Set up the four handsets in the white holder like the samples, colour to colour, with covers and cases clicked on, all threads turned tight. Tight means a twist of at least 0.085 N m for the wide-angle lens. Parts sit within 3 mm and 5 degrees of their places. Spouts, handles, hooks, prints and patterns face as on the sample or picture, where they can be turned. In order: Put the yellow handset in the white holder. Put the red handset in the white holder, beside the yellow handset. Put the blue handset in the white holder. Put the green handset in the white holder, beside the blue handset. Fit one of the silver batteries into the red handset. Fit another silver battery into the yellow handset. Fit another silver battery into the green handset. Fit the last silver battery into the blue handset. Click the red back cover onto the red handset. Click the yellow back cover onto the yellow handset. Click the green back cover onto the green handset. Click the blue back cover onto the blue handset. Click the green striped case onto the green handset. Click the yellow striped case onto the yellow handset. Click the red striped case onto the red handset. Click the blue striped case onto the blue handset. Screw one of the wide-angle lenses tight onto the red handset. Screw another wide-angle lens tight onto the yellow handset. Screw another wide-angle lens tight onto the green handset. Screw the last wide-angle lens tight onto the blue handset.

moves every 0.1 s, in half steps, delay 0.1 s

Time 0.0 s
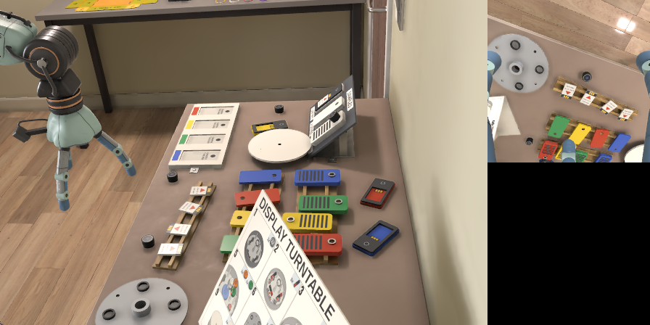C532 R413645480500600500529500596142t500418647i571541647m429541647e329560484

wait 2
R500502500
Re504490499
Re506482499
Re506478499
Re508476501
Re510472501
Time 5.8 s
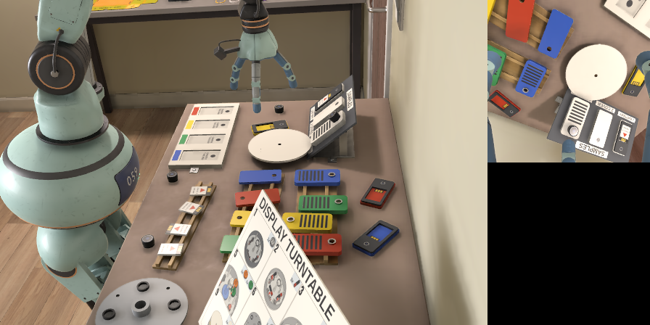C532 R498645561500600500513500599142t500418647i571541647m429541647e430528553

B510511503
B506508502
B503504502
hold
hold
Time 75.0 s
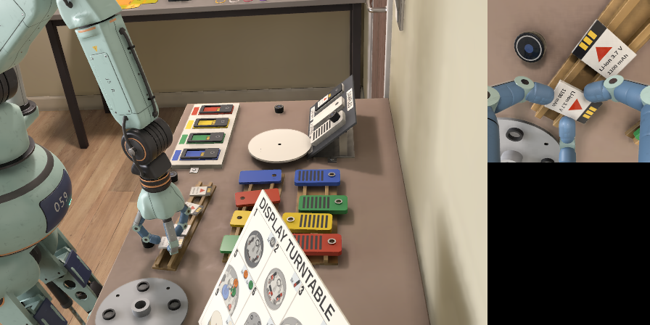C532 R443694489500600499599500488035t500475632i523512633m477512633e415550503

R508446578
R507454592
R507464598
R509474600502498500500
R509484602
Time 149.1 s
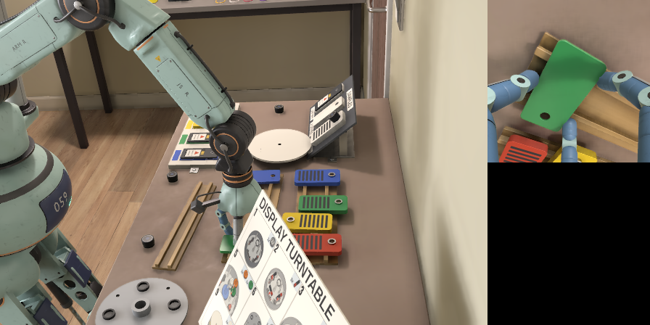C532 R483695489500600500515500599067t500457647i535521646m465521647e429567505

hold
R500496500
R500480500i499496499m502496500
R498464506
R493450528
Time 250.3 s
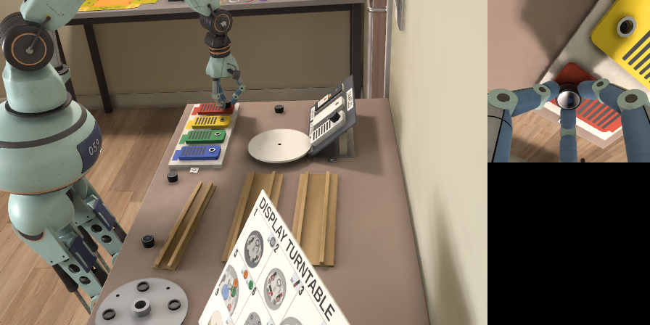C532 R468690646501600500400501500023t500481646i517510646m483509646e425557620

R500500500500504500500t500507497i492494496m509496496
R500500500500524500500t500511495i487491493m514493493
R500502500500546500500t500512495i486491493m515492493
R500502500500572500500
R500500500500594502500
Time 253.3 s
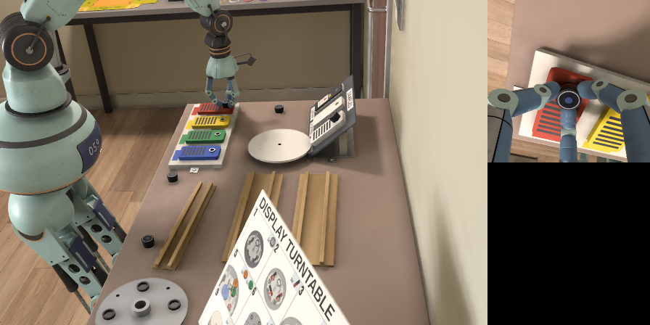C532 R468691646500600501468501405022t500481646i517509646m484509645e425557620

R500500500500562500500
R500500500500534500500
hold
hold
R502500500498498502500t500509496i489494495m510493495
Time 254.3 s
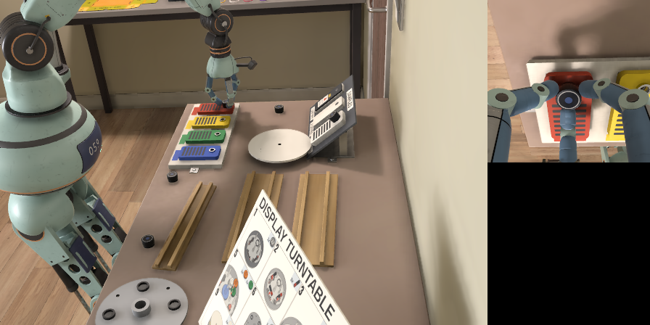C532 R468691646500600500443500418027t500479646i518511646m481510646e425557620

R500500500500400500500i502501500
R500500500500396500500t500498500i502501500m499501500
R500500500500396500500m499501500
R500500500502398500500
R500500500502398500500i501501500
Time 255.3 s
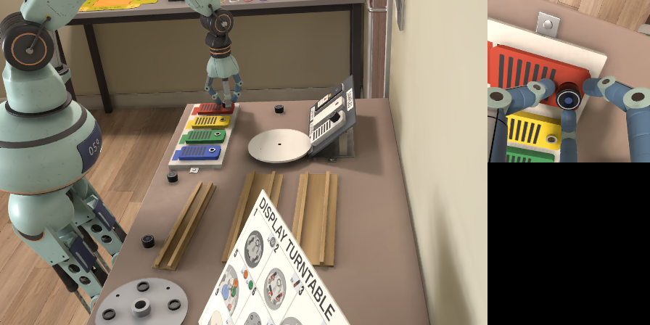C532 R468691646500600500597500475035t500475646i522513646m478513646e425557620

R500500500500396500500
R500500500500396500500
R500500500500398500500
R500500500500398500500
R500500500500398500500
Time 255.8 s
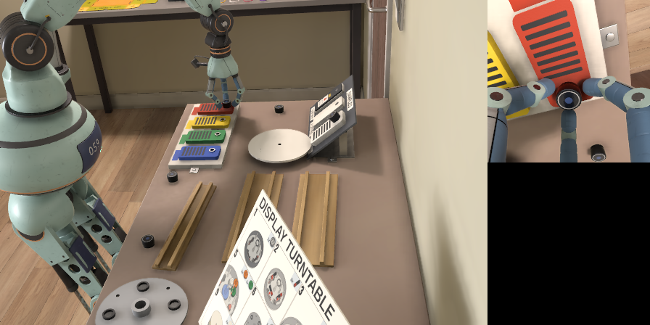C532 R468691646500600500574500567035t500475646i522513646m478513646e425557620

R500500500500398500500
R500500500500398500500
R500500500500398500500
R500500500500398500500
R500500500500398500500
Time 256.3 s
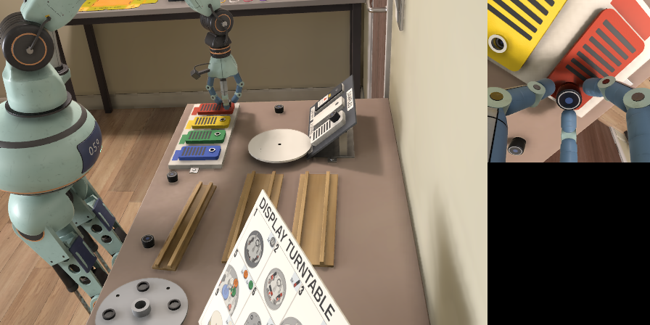C532 R468691646500600500486500599035t500475646i522513646m478513646e425557620

R500500500500398500500
R500500500500398500500
R500500500500396500500
R500500500500400500500t500505500i496497500m504498500
R500500500500418500500t500511500i490494500m509495500
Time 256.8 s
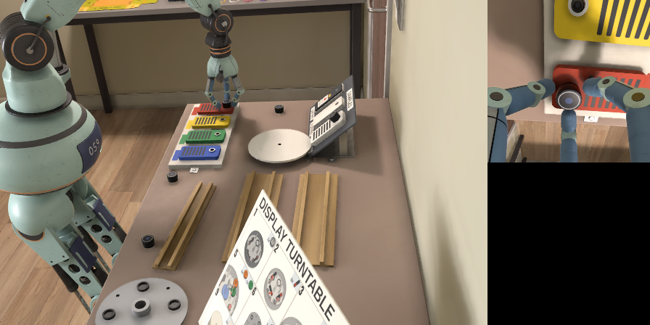C532 R468691646500600500410500544035t500475646i522513646m478513646e425557620

R500500500500440500500m509495500
R500500500500466500500t500502499i496498498m504498498
Rt500505496i491495494m509495494
Rt500511494i486491491m515491491
Rm515492492
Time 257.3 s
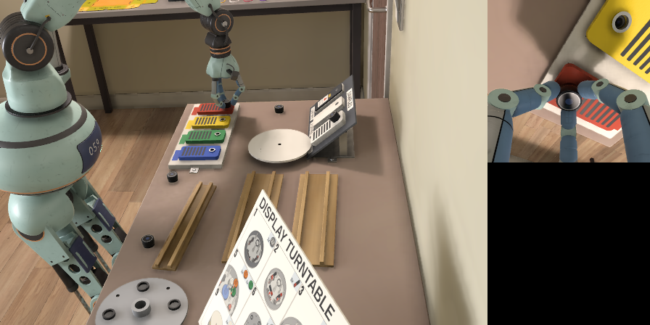C532 R468691646500600500400500507023t500481646i517510646m482510646e425557620

hold
R500500500500496500500t500510495
R500500500500494500500
R500500500500500500500
R500500500500510500500
R500500500500532500500
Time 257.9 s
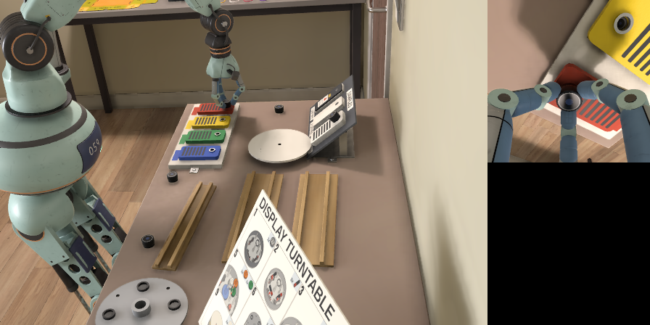C532 R468691646500600500400500506022t500482645i516509646m483510646e425557620

R500498500500556500500
R500498500500580500500
R500500500500598500500
R500500500500606500500
R500500500500608500500
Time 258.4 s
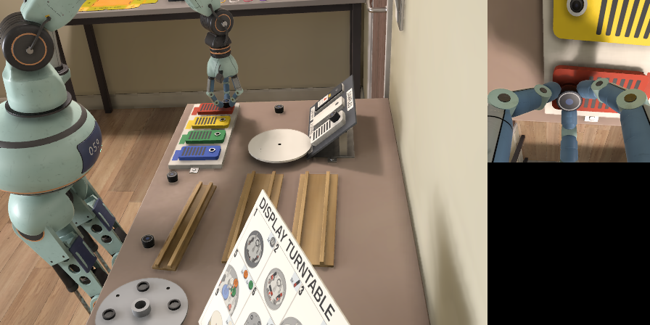C532 R468691646500600500421500562022t500482645i517509646m483510646e425557620

R500500500500610500500
R500500500500610500500
R500500500500610500500i485494492m513491493
R500500500500608500500
R500500500500608500500
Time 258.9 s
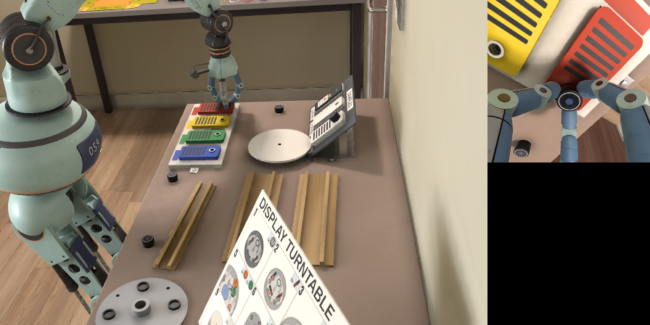C532 R468691646500600500513500599022t500482645i517509646m483510646e425557620

R502500500500608500500
R502500500500608502500
R500500500500610500500
R500500500500608500500
R500500500500610500500
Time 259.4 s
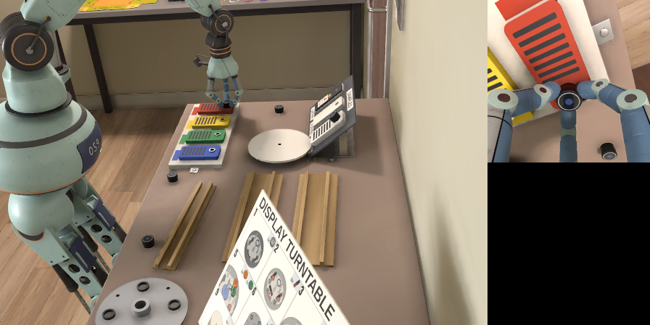C532 R468691646500600500592500539022t500481646i516509645m483509646e425557620

R502500500500610500500
R500500500500608500500
R500500500500610500500i487493493
R500500500500608500500
R500500500500608500500
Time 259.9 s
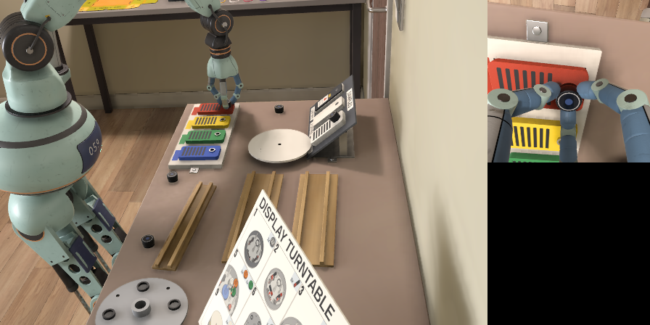C532 R468691646500600500580500441022t500481646i516509645m483509646e425557620

R500500498500608500500
R500500500500608500500
R500500500500610500500
R500500500500610500500
R500498500500606500500
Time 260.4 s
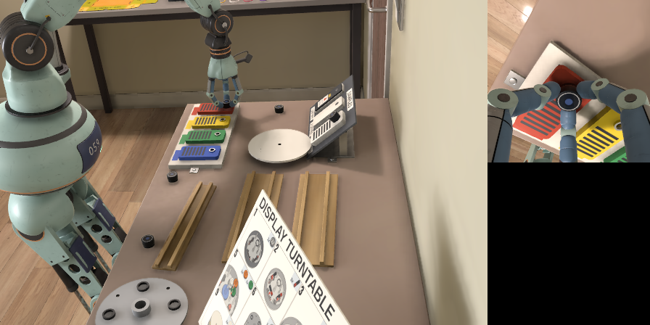C532 R468691646500600500490500400022t500481646i516509645m483509646e425557620

R500500500500588500500
R500500500500562500500
R500500500498532500500
hold
R500500500500502500500
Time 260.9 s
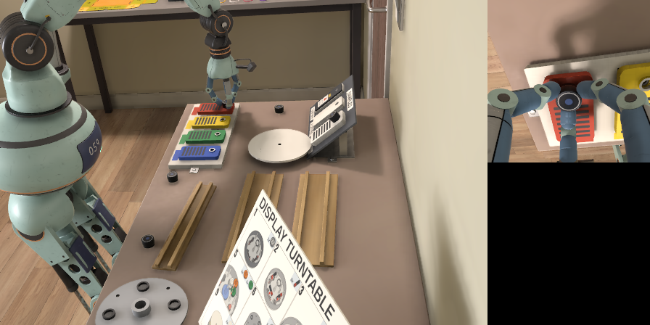C532 R468691646500600500429500430022t500481646i516509645m483509646e425557620

hold
hold
R500498500500496500500t500508496i490495495m510494495
R500498500500494500500t500503499i496498499m504498499
R500498500500484500500t500499500i501500500m499501500
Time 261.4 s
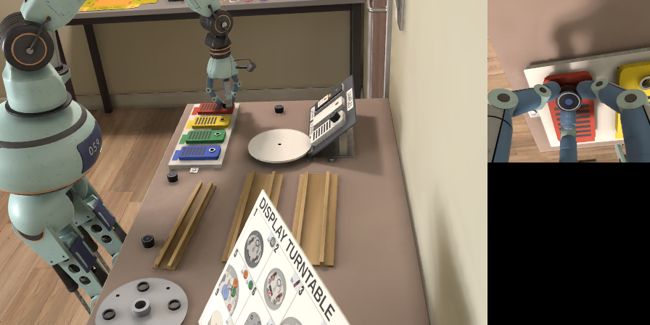C532 R468691646500600500429500430022t500481645i517509645m483509646e425557620

R500500500500468500500t500497500i503501500m497502500
R500500500500440500500t500497500i503501500
R500500500500412500500
R500500500500400500500t500498500i502501500
R500500500500398500500t500498500i502502500m499501500
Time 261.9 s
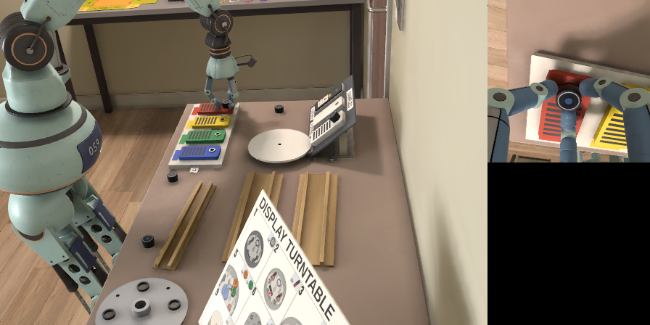C532 R468691646500600500467500406029t500478646i520510646m480511646e425557620

R500500500500398500500t500498500
R500500500500398500500t500498501m499501501
R500500500500398500500m499501501
R500500500500398500500
R500500500500398500500i500501501
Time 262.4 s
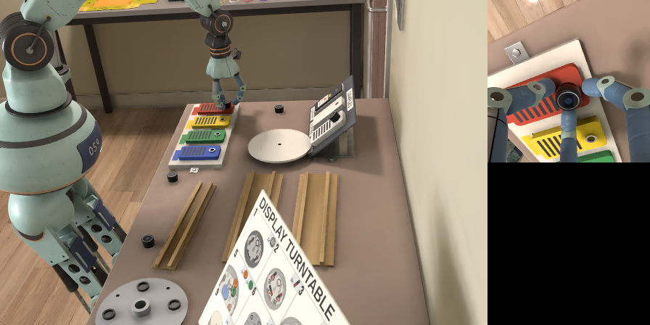C532 R468691646500600500560500420034t500475647i522512646m478513647e425557620

R500500500500398500500
R500500500500396502500
R500500500500398502500
R500500500500398500500
R500500500500396500500
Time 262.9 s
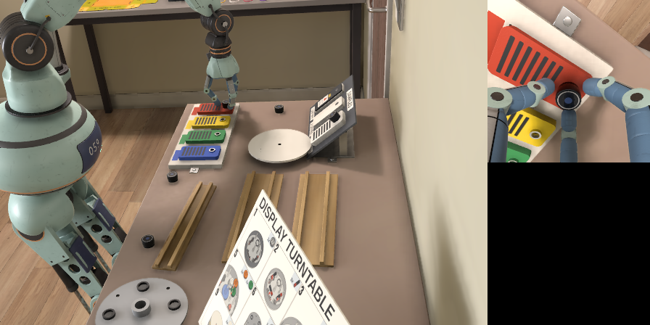C532 R468691646500600500600500494035t500474647i522513647m478513647e425558620

R500500500500398500500
R500500500502400500500
R500500500502398500500
R500500500500396500500
R500500500500398500500
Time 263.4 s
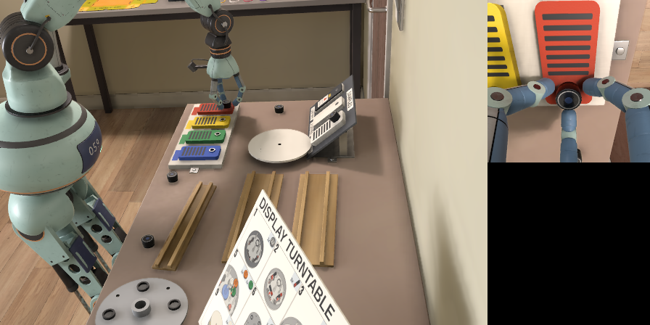C532 R468691646500600500553500585035t500474647i522513647m478513647e425557620

R500500500500398500500
R500500500500398500500
R500500500500398500500
R500500500500398498500
R500500500500398498500
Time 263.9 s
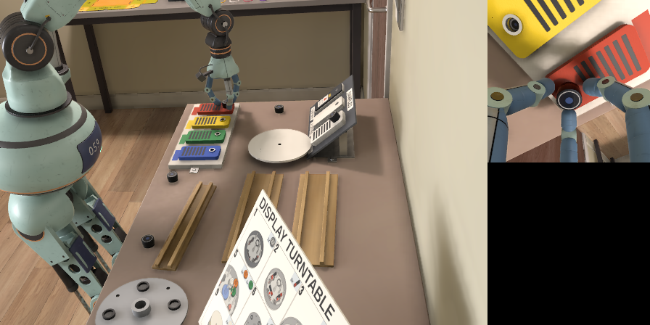C532 R468691646500600500459500591035t500474647i522513647m478513647e425557620

R500500500500398500500
R500500500500398500500
R500500500500398500500
R500500500500400500500t500506500i494496500m505497500
R500500500500418500500t500504499i497498499m503498499
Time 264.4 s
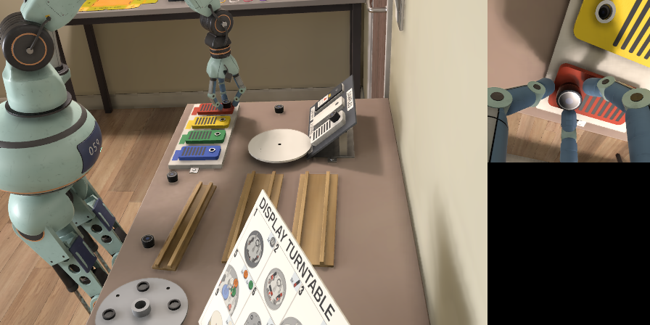C532 R468691646500600500402500518035t500474647i522513647m478513647e425557620

R500500500500438500500t500509497i488493495m512493495
R500500500500462500500t500505500i495497500m504497500
R500500500500484500500t500501500i499499500m501500500
R500500500500498500500t500508496i489493494m511494494
R500502500500510500500t500516491i479487486m522488486
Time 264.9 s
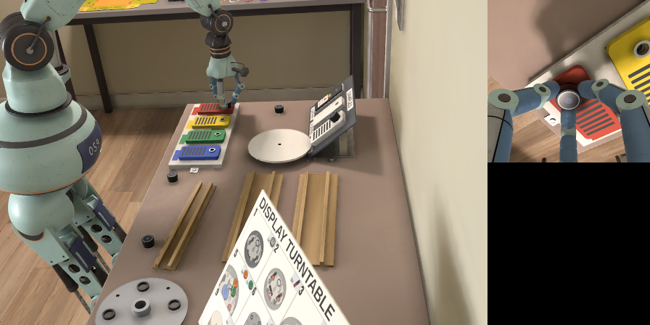C532 R468691646500600500405500469024t500480647i517510647m482510647e425557620

R500500500500532500500t500520489i476485483m525486483
R500500500500556500500t500519490i476486484m524487485
R500500500500578500500
R500500500500592500500
R500500500500598500500
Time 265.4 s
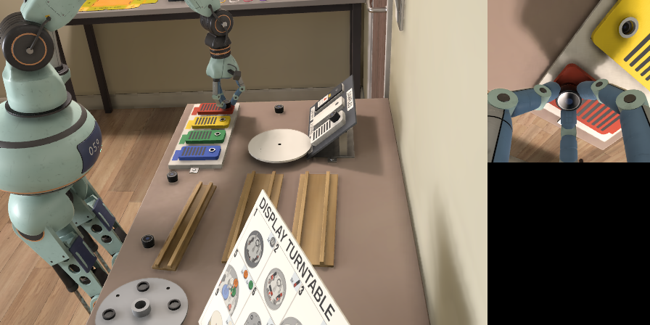C532 R468691646500600500400500507021t500482645i516509646m484509645e425557620

R500500500500598500500
R500500500500598500500
R500500500500598500500
R500500500500596500500
R500500500500598500500
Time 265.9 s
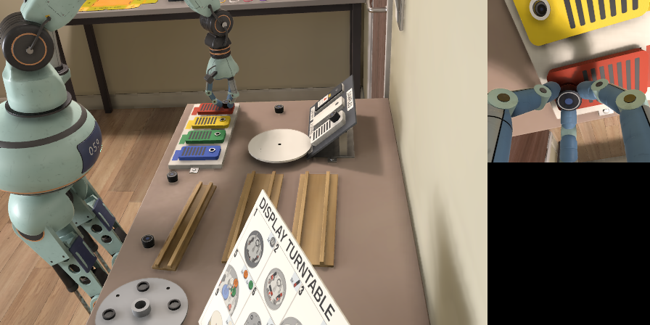C532 R468691646500600500446500584021t500482645i516509646m484509645e425557620

R500500500500598500500
R502500500500598500500
R502500500500598502500
R500502500500598502500
R500502500500598500500
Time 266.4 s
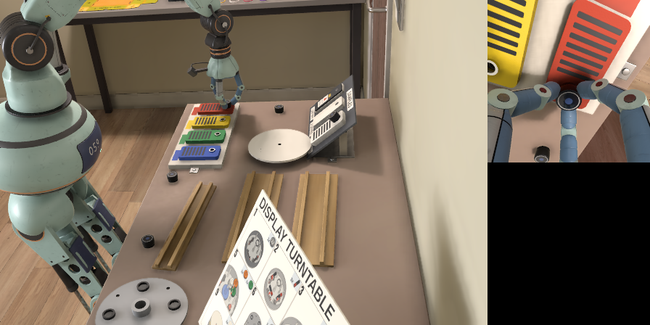C532 R468691646500600500536500593021t500482645i516509646m484509645e425558620

R500500500500596500500
R500500500500580500500
R500502500500560500500
R500502500500534500500
hold
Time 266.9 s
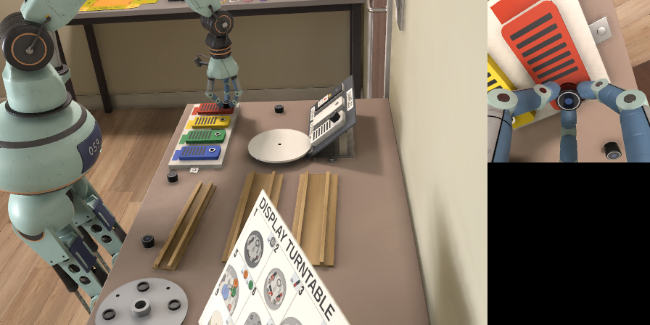C532 R468691646500600500592500540021t500481645i516509646m484509645e426558620

hold
R500500500500546500500
R500500500500584500500
R500502500500562500500
hold
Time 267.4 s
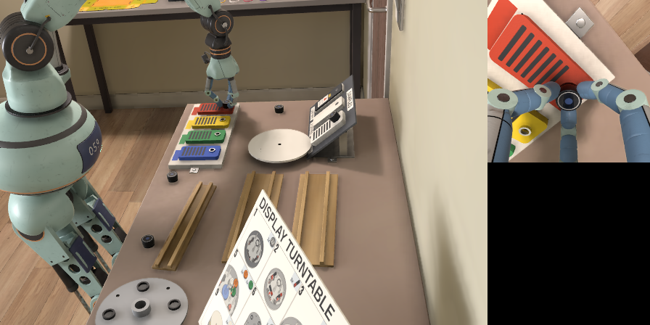C532 R468691646500600500600500505021t500482645i516509646m484509645e425558620

hold
hold
R500500500498546500500
R500500500498586500500
R500502500500562500500
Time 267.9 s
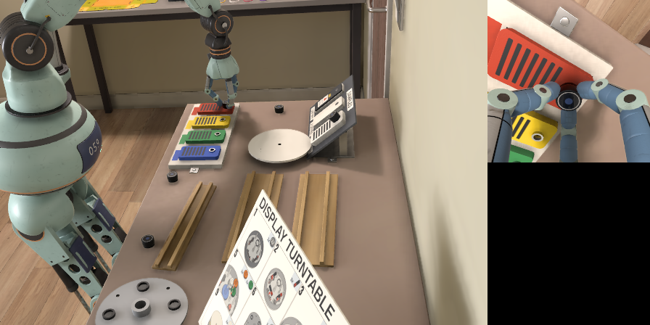C532 R468691646500600500598500481021t500482645i516509646m484509645e425558620

hold
hold
hold
R500500500500546500500
R500502500500586500500
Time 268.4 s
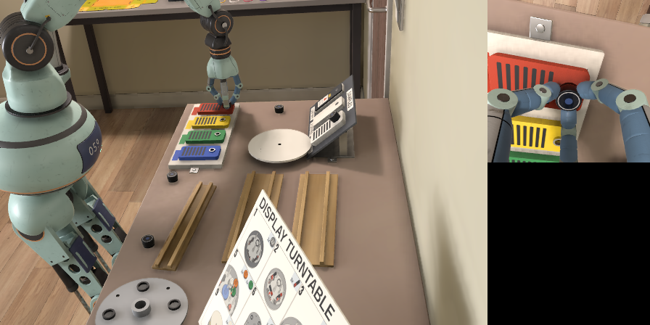C532 R468691646500600500589500455021t500482645i516509646m484509645e425558620

R500502500500562500500
R500500500500522500500
hold
Ri475487484m523487486
R500502500500504500500
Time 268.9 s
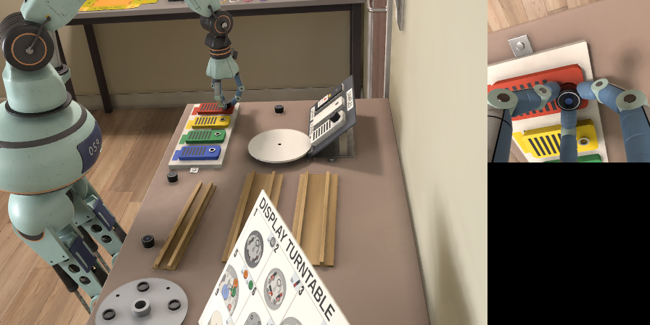C532 R468691646500600500563500422021t500482645i516509646m484509645e425558620

R500502500500530500500
R500500500500552500500
R500500500500540500500
hold
hold
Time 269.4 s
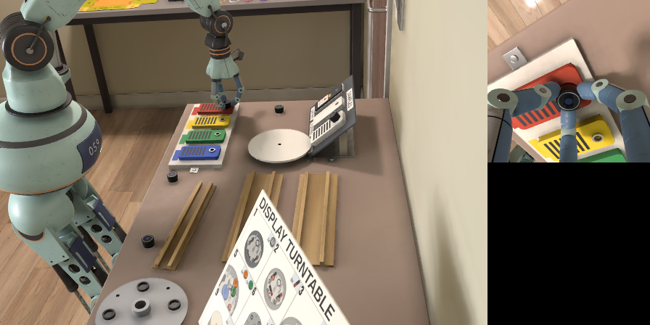C532 R468691646500600500541500409021t500482645i516509646m484509645e425557620

hold
R500502500500532500500
R500502500500558500500
R500500500500542502500
hold
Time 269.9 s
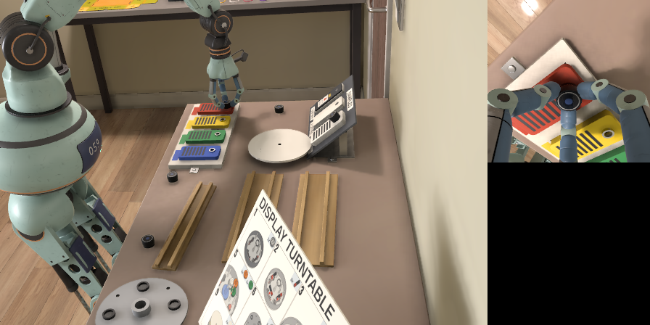C532 R468691646500600500519500402021t500482645i516509646m484509645e425558620

hold
R500502500500530500500
R500502500500556500500
R500500500500542500500
hold
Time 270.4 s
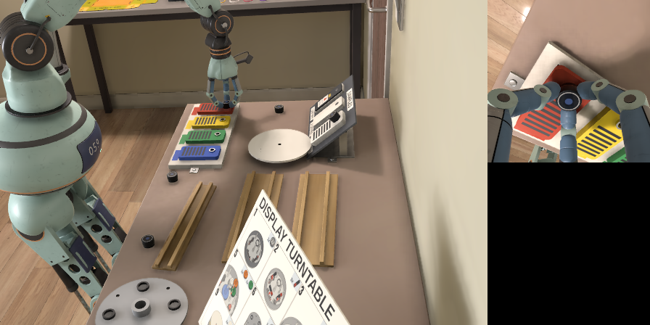C532 R468691646500600500492500400021t500482645i516509646m484509645e426558620

hold
hold
R500502500500530500500
R500502500500556500500
R500500500500542500500
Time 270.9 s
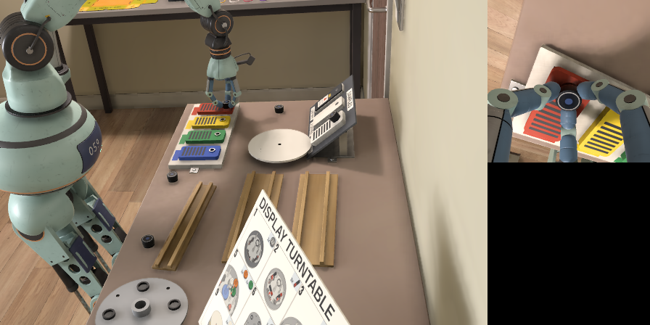C532 R468691646500600500476500403021t500482645i516509646m484509645e425558620

hold
hold
hold
R500502500500532500500
R500502500500558500500
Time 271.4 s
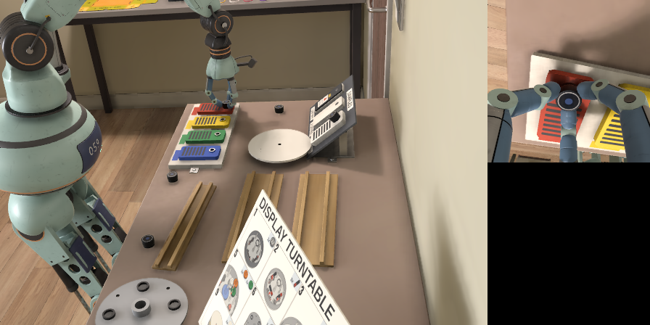C532 R468691646500600500458500409021t500482645i516509646m484509645e425558620

R500500500500542500500
hold
hold
R500500500500498500500t500514493i480491488m517490490
R500498500500494500500t500505498i493497497m506496497
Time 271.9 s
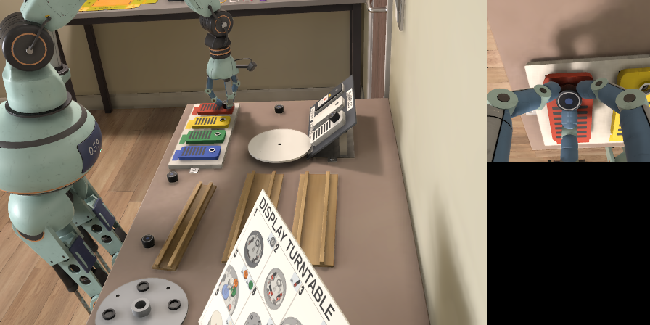C532 R468691646500600500435500424021t500482645i516508646m484510645e425558620

R500498500500484500500t500499500i501500500m499500500
R500500500500470500500t500497500i502501500m498501500
R500500500500442500500t500497500i502501500m498502500
R500500500500416500500i502501500
R502500500500404500500m499501500
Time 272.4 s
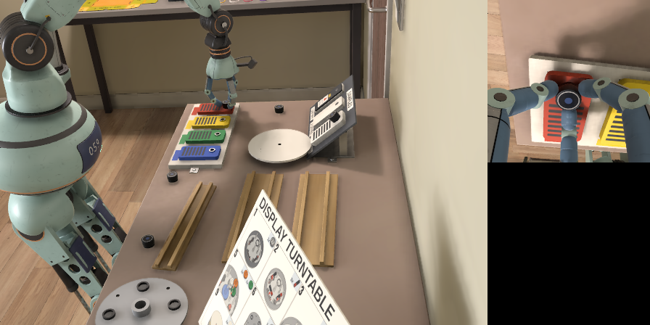C532 R468691646500600500457500410027t500478646i519510646m482511646e425557620

R500500500500402500500t500499500i502501500m498501500
R500500500500402500500t500498500i502502500m497500500
R500500500500402500500t500498501m497500501
R500500500500402500500t500498501
R500500500500404500500
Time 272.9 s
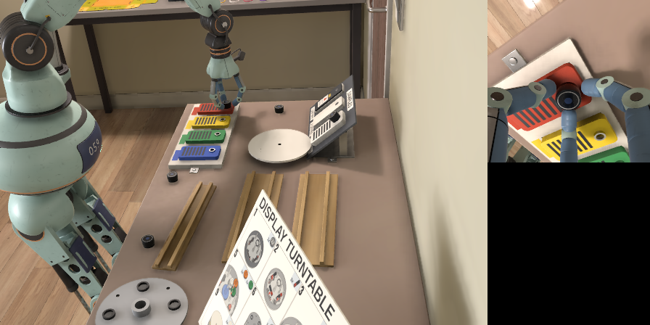C532 R468691646500600500546500411033t500476646i521512646m479512646e425558620

R500500500502402500500
R500500500502402500500
R500500500500402500500
R500500500500404500500t500506500i496498500m505497500
R500500500500420500500t500504499i498499499m502499499
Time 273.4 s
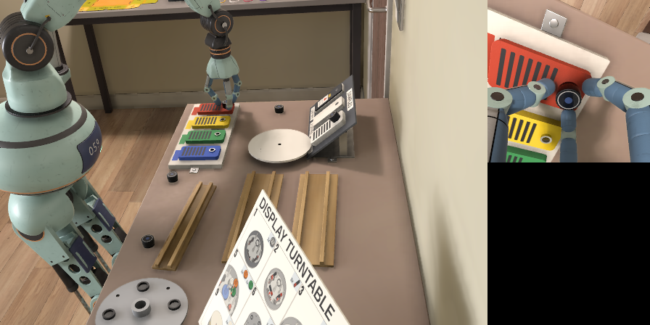C532 R468691646500600500599500484034t500475647i522512646m478512647e425557620

R500500500500440500500t500509497i489494496m511494495
R500500500500464500500t500505500i496498500m504498500
R500500500500482500500t500499500i500500501m499501501
Rt500507497i492494496m509495496
R500504500500504500500t500516492i482488489m520490488
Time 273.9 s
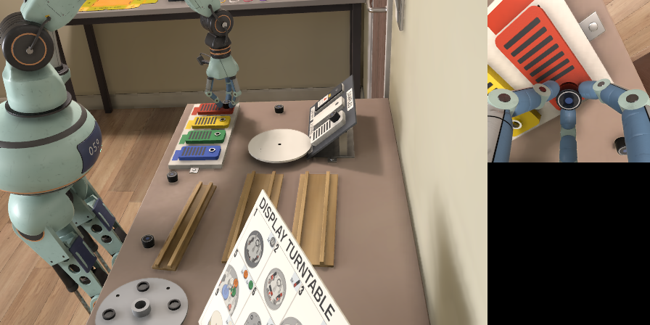C532 R468691646500600500595500533025t500480647i517511646m482510646e425557620

R500504500500530500500t500520490i477486485m524487485
R500502500500554500500
R500500500500540500500t500518490m521487486
Ri476489485m520486486
Rm519485486
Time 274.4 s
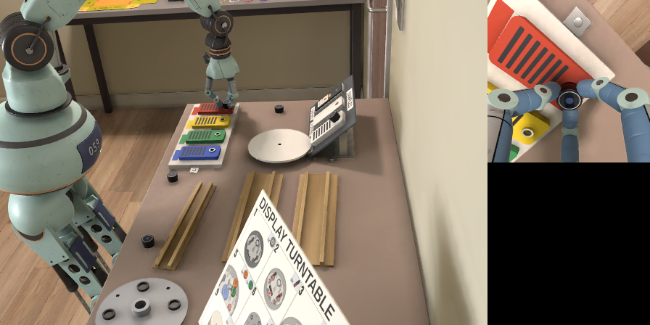C532 R468691646500600500600500507021t500482645i518508645m486511645e425558620

hold
R502502500500506500500
R502502500500532500500
R500500500500554500500i475491486m519485487
R500500500500540500500
